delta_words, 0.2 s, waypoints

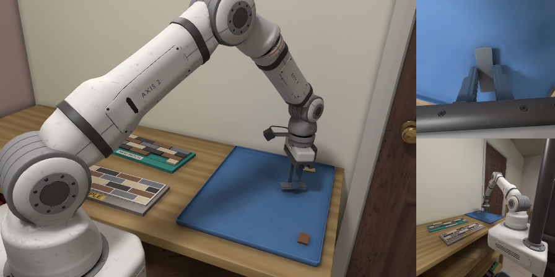R 260 511 837, 0 100 0, -8 0 100, 21. Base. Camera 549, 2 42 91, 100 -4 0

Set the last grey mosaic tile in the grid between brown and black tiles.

R left 26 up 14 away 11 cw 3 close 21 B500500500
